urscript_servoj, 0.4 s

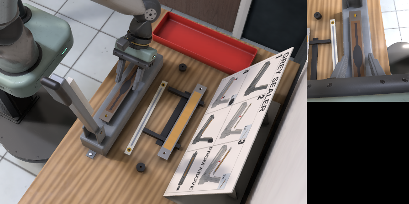R joints 16 19 39 109 -44 76 -48, 478 9 88, 0 -55 -84, -100 -1 0, 46. Torso joints 346. Camera 838 -514 1097, -23 43 -87, 88 47 0
servoj([0.2782, 0.3395, 0.6830, 1.9087, -0.7701, 1.3274, -0.8403])
rq_move(149)
set_torso([0.346])

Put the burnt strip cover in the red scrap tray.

servoj([0.2791, 0.3398, 0.6821, 1.9112, -0.7706, 1.3240, -0.8404])
rq_move(242)
